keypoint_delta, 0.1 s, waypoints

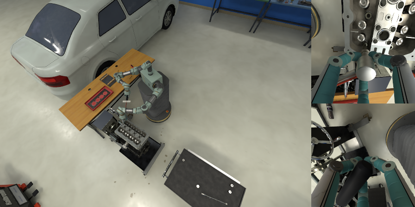R -558 1610 1056, -19 98 -8, 98 20 1, 5, tips 0 -10 147, 9 5 147, -9 5 147. L -546 1550 649, -10 98 -14, 3 -14 -99, 15, tips 0 21 146, 12 -5 145, -11 -6 145. Base. Camera 2515, -7 87 49, 100 9 0

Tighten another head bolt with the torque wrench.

R500502499504502499495500499t500504498i500500499m500494498 L500503500498497487498501509t501465477i469524470m526522476 B500500500
